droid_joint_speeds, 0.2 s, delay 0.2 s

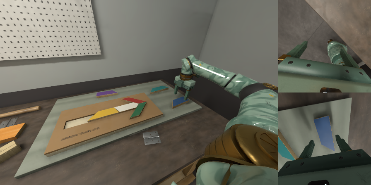R joints 110 98 -89 91 -135 125 55, 356 -617 79, 0 -1 -100, -96 26 0, 71. L joints 146 90 -120 118 145 -130 85, 377 443 108, 0 0 -100, 16 -99 0, 110. Torso joints 258. Base. Head -43 31. Camera 166 -61 416, 62 -58 -52, -68 -73 0

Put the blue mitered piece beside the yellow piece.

[-0.05, 0.01, -0.15, 0.01, 0.16, -0.29, 0.17, 0.35, 0.00, 0.00, 0.00, 0.00, 0.00, 0.00, 0.00, 0.00, 0.000, 0.000, 0.000, 0.00, 0.00, 0.00]
